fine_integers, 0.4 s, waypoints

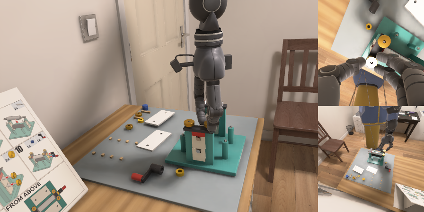R 699 46 149, 0 1 -100, 7 -100 -1, 20, tips 0 -23 177, 15 21 178, -15 18 178. Camera 778 612 429, 7 -92 -38, -100 -4 -8
69867,4598,14897,-31294,-1053,52,1975,0,-2308,17698,1517,2066,17791,-1517,1768,17844

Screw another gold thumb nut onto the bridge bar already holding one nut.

69998,4634,14864,-29482,10678,66,145,0,-967,17236,1517,1089,17517,-1517,1006,17487
